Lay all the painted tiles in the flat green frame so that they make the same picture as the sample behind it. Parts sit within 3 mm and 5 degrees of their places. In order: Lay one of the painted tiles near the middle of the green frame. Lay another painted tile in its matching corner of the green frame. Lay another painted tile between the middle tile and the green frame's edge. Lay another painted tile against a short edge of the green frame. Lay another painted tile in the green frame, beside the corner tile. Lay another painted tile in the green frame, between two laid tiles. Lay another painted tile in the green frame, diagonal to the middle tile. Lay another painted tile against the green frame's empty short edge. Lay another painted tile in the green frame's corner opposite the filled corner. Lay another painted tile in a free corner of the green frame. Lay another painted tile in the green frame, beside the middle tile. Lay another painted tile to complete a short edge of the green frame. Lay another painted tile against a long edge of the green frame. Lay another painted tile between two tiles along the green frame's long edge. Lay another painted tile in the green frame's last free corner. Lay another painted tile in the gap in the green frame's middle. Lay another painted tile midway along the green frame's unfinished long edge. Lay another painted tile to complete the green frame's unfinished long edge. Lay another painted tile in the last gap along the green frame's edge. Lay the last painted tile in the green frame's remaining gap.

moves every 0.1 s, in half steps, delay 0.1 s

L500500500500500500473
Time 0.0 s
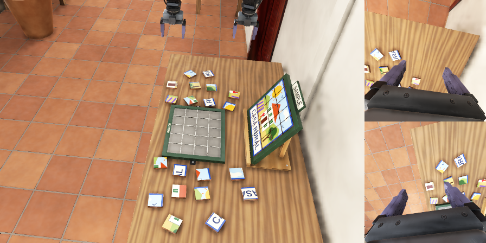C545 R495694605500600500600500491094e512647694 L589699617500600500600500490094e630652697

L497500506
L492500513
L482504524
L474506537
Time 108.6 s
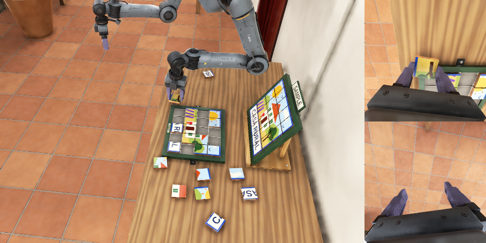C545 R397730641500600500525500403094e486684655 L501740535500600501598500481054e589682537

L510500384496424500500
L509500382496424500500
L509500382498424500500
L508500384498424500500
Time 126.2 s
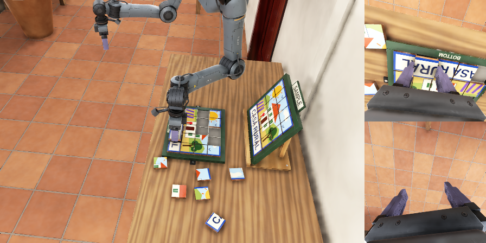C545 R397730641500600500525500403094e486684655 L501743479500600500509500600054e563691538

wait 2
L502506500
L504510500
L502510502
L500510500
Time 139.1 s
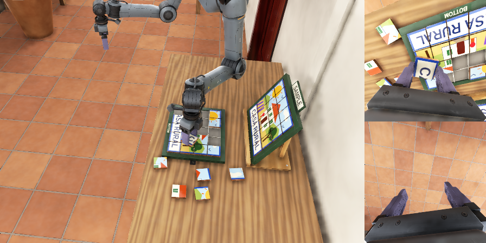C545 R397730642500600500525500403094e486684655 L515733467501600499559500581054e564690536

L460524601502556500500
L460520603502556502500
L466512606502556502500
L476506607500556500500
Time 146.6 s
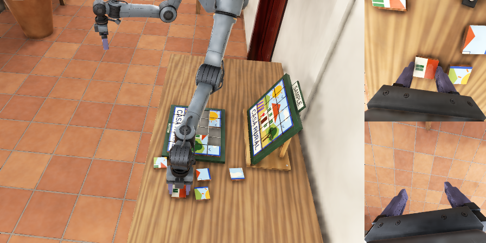C545 R397730641500600500525500403094e486684655 L506750412500600500600500497054e533676496

L500470500
L500462500
L498460500
L498470500
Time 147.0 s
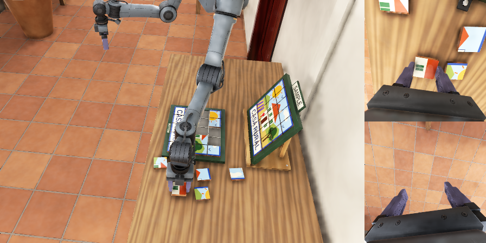C545 R397730641500600500525500403094e486684655 L506745412500600500600500497054e534677497

L500482500
hold
L500498500
hold
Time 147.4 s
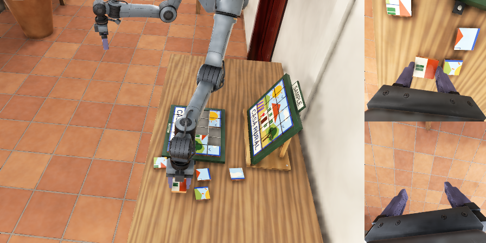C545 R397730641500600500525500403094e486684655 L506740412500600500600500497054e534677497

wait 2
B499500501
B492504511
B479509528
B467514544
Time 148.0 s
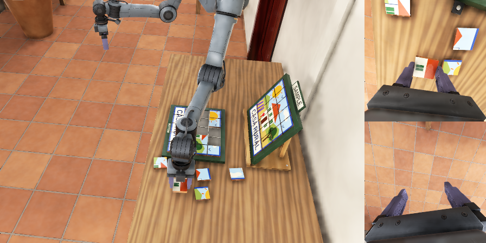C545 R397729638500600500527500404094e488684652 L512740411500600500600500499054e543677496

B462516550
B465514546
B476510532
B490504514
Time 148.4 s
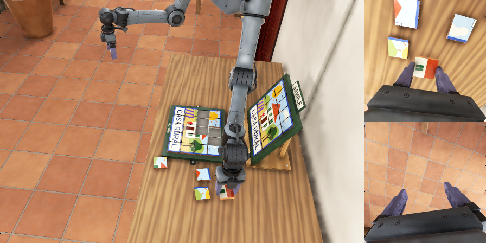C545 R413730614500600500541500409094e498684642 L559740406500600500599500513054e573677495

hold
hold
hold
hold
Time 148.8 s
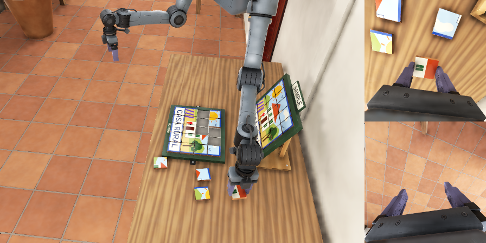C545 R412730613500600500542500409094e498684642 L561740406500600500599500514054e574677495

hold
hold
L495500513
L490500530500502500500
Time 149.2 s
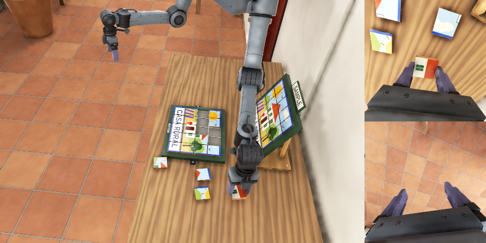C545 R413730613500600500542500409094e498684642 L561740406500600500599500514054e574678496

L481502557500506500500
L473504580500506500500
L466504599500508500500
L462502608502508500500
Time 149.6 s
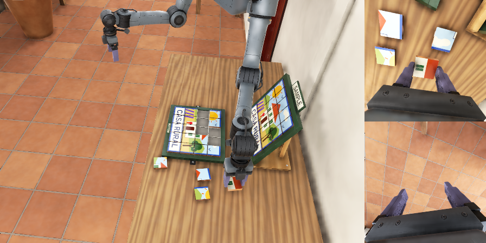C545 R413730612500600500542500409094e498684642 L557740418500600499599500511054e575683507

L461500610502508500500
L461500610502510500500
L461500610502510500500
L461502610500508498500
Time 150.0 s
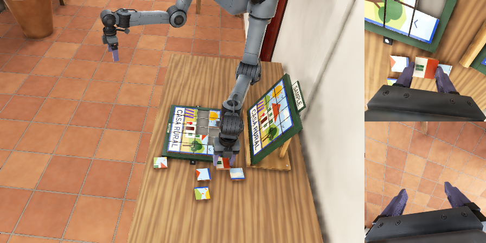C545 R413730613500600500542500409094e498684642 L548740445500600499600500503054e581691532

L461502612500508498500
L461500612502510500500
L461502610501510502500
L462504606502508500500
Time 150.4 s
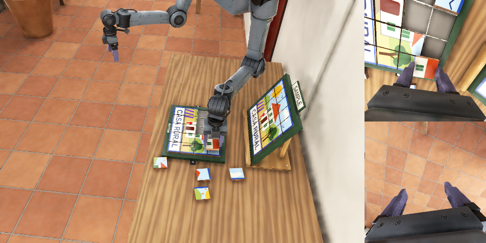C545 R413730613500600500542500409094e498684642 L539740470500600499600500496054e591691546

L468506593502508500500
L475508572500506500500
L484508545500504500500
L490506522
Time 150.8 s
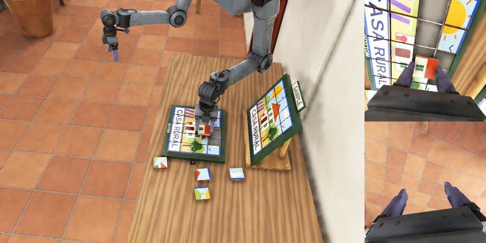C545 R413730613500600500542500409094e498684642 L533742489500600499600500491054e599689551

L496506509
L500506502
hold
L500502498
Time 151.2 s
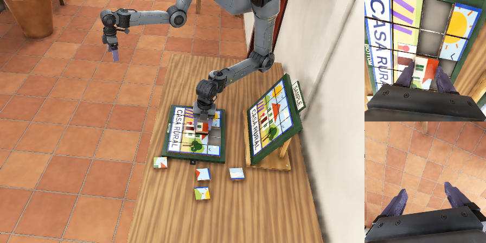C545 R413730613500600500542500409094e498684642 L532743491500600500600500491054e599689551

hold
hold
hold
L499506498
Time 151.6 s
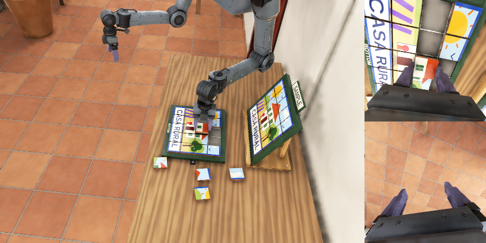C545 R413730613500600500542500409094e498684642 L532743491500600500600500491054e599689551

L499510498
L500512500
L500510500
L500508500
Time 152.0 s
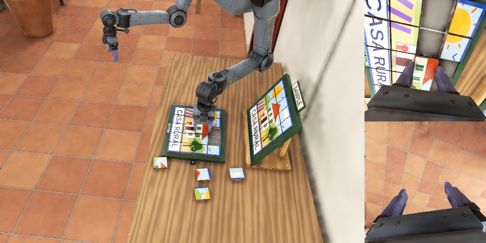C545 R413730613500600500542500409094e498684642 L532746491500600500600500491054e598689552

L500506500500500500513
hold
L500500500
hold
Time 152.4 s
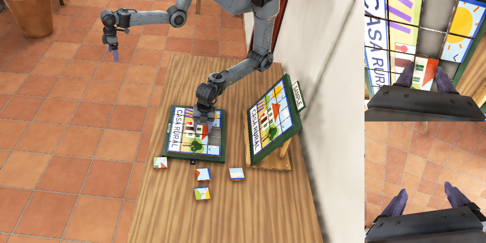C545 R413730613500600500542500409094e498684642 L532747491500600500600500491065e598689552

hold
hold
L500498500
L500486500
L500474498
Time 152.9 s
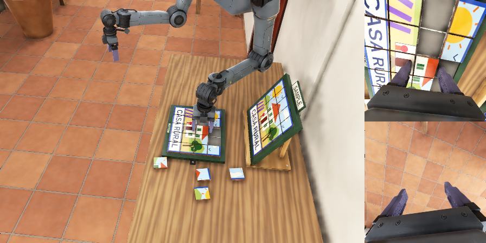C545 R413730613500600500542500409094e498684642 L532745491500600500600500491067e598689552

L499476487
L499484471500498500500
L499490446500494500500
L500492421500492500500
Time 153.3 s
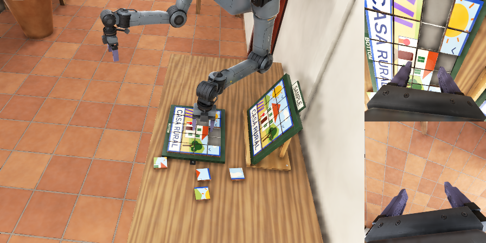C545 R413730613500600500542500409094e498684642 L532741484500600500600500493067e595690548

L498494404500490500500
L498496396500488500500
L499498392500488500500
L499500392498488500500
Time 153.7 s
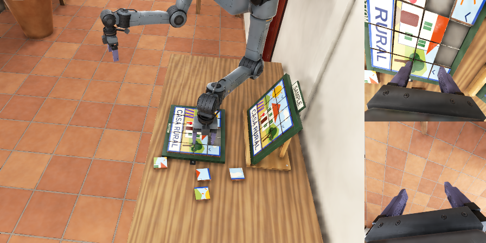C545 R413730613500600500542500409094e498684642 L531740462500600501600500501067e582691536

L499500392498488500500
L498500394500490500500
L499500409500490500500
L499500430498492500500
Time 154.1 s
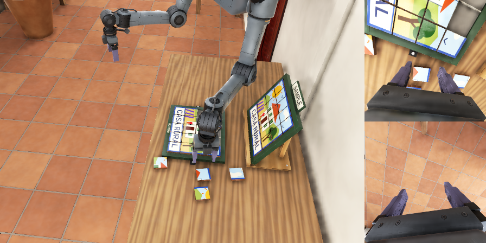C545 R413730612500600500542500409094e498684642 L531741439500600501599500510067e572687519

L501502457498496500500
L500504477
L501504490
hold
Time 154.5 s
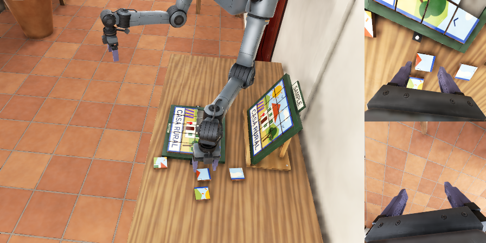C545 R413730613500600500542500409094e498684642 L531741432500600500599500512067e569686514

hold
hold
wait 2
L498520500500498500500
L498538501
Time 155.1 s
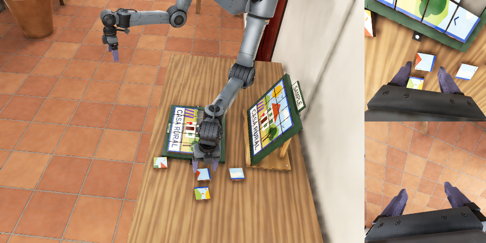C545 R413730613500600500542500409094e498684642 L531742432500600500599500512067e569685514

L498538501
L500530500
L500520498
L500512500
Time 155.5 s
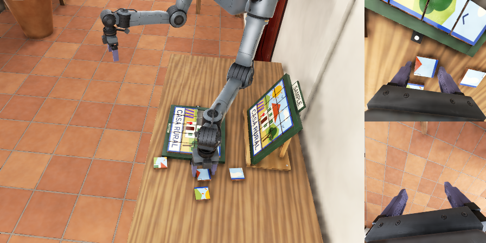C545 R413730613500600500542500409094e498684642 L531750432500600500599500513067e567685514

L500504500
hold
L500500500500498500460
L500500500500498500460
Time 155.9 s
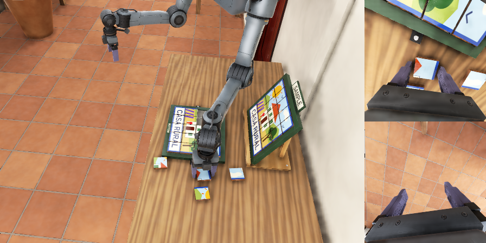C545 R413730613500600500542500409094e498684642 L530751432500600500599500513067e567685514

L500500500500500500460
hold
hold
L500500500500500500460
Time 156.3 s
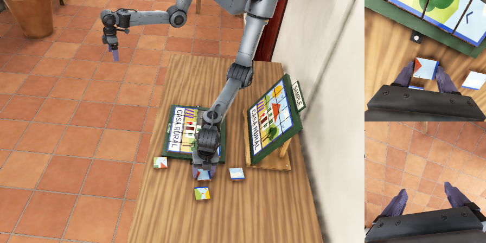C545 R413730613500600500542500409094e498684642 L530751432500600500599500513055e567685514

L500498500500500500490
L500486500500500500490
L501474502500500500490
L503466511500502500500
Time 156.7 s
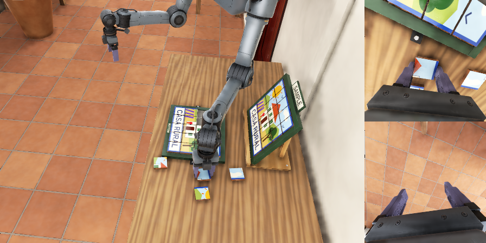C545 R413730613500600500542500409094e498684642 L530749432500600500599500513054e568685514

L507466529500504500500
L513472553500506500500
L520482575500508500500
L526490593500510500500
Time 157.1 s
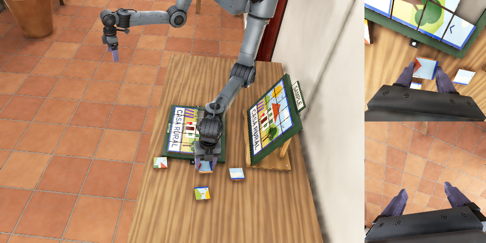C545 R413730612500600500542500409094e498684642 L533742441500600499600500510054e575689524

L529494603502512500500
L528498606502512500500
L528500606502510499500
L528502606500510498500
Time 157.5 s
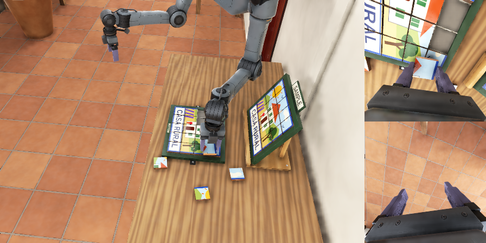C545 R413730613500600500542500409094e498684642 L539740464500600499600500501054e588691543

L527504602500512500500
L525508589502510500500
L517510569502508500500
L512510542
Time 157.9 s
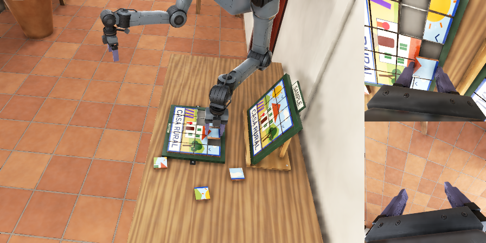C545 R413730613500600500542500409094e498684642 L545742485500600500600500493054e600688558

L507508522500502500500
L502506509
L500504502
hold
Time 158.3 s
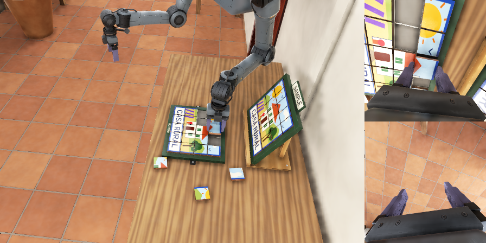C545 R413730613500600500542500409094e498684642 L546743490500600500600500491054e601687561

L500500500
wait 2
L500504500500502500500
L498510501
L498512501500502500500
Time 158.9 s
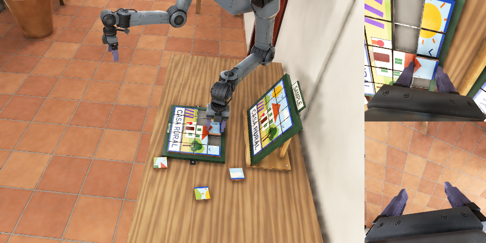C545 R413730613500600500542500409094e498684642 L546744490500600500600500491054e601687561

L500510500
L500508500
L500506500500500500513
hold
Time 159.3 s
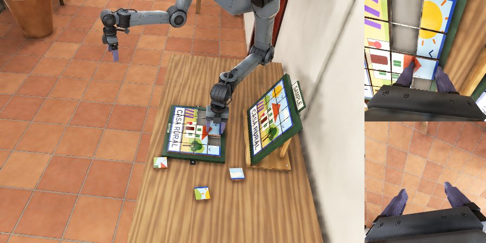C545 R413730613500600500542500409094e498684642 L546746490500600500599500490054e600687562

hold
hold
hold
hold
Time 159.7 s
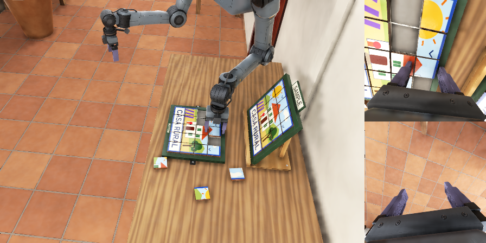C545 R413730613500600500542500409094e498684642 L546746490500600500599500490067e600687562

L500498500
L500484500
L500474498
L505478487500508500500
L509484471500520500500
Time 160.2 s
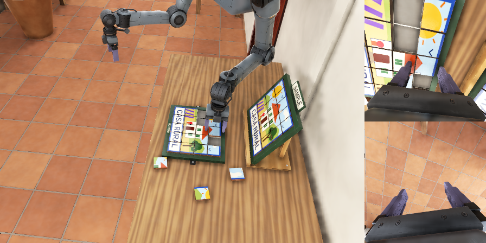C545 R413730613500600500542500409094e498684642 L546743489500600500599500489067e601687561

L517490449500538500500
L525494428500554500500
L529496410500566500500
L534496399500572498500
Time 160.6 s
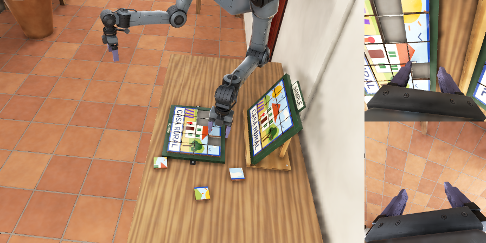C545 R413730613500600500542500409094e498684642 L550741479499600500593500463067e593689558

L537498396499574498500
L537498396498576500500
L535500397500576500500
L534500399500574500500
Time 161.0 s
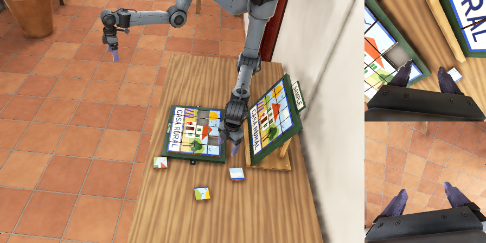C545 R413730613500600500542500409094e498684642 L559741453500600500551501414067e579691538

L531500413498564500500
L524500432498550500500
L515502458498532500500
L508502477498516500500
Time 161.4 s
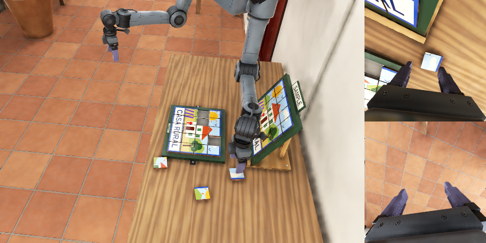C545 R413730612500600500542500409094e498684642 L564741437500600501512501401067e577690525

L504504491500506500500
L500504498500502500500
hold
L500500500
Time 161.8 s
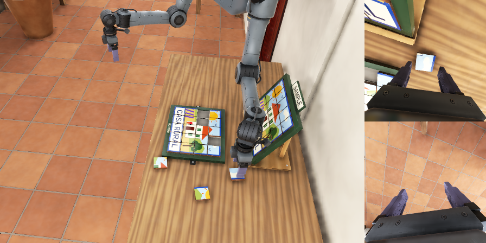C545 R413730613500600500542500409094e498684642 L565741434500600500504500400067e577689522

hold
hold
L500518502500496500500
L500536502500494500500
L500540502500496500500
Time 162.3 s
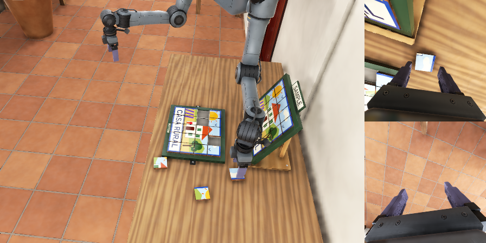C545 R413730612500600500542500409094e498684642 L565743434500600500505500400067e578689522

L500532500
L500520498500498500500
L500510500500498500460
L500504500500500500460
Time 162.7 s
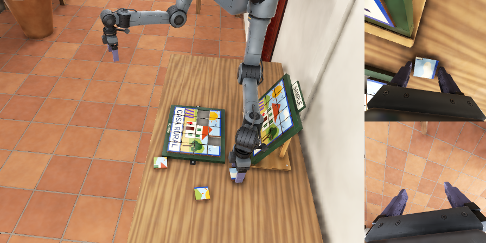C545 R413730613500600500542500409094e498684642 L565750434500600500508500400067e580689522

L500502502500500500460
L500500500500500500460
L500500500500500500490
L500498500500500500490
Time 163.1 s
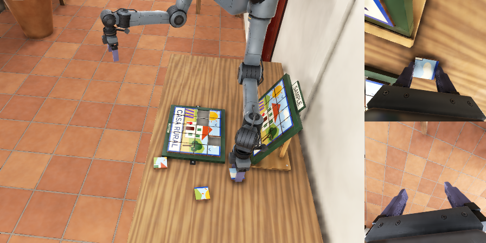C545 R413730613500600500542500409094e498684642 L565751434500600500508500400054e580689522

L500496500500500500490
L500486500
L498474501500498500500
L493466511500488500500
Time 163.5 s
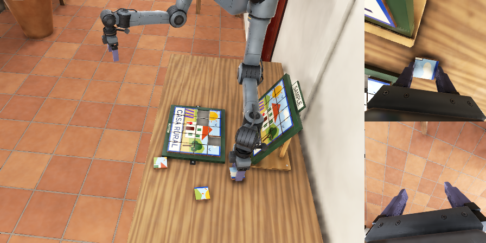C545 R413730613500600500542500409094e498684642 L565748434500600500508500400054e579689523

L487466526500476500500
L477474548500454500500
L468482568500434500500
L460488585500420500500
